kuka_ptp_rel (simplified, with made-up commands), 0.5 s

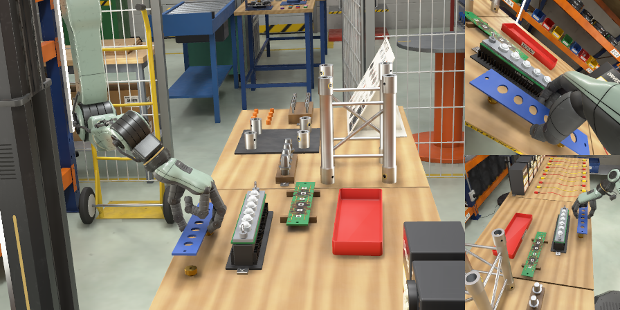R joints 62 -3 108 32 -84 -56, 375 -304 74, 3 0 -100, 100 -7 3, 46, tips 20 22 149, 31 88 150, 8 88 150, -14 49 72. Torso joints 741. Camera 616 -1909 736, -9 95 -30, 100 8 -6

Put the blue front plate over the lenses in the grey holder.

PTP_REL {A1 -11.73, A2 1.64, A3 5.85, A4 -5.03, A5 -1.03, A6 12.85}
GRIP(31.5)
SET_thumb({thumb_x -1.0, thumb_y 0.1, thumb_z 0.1})
SET_ring({ring_x 0.0, ring_y 1.0, ring_z -3.3})
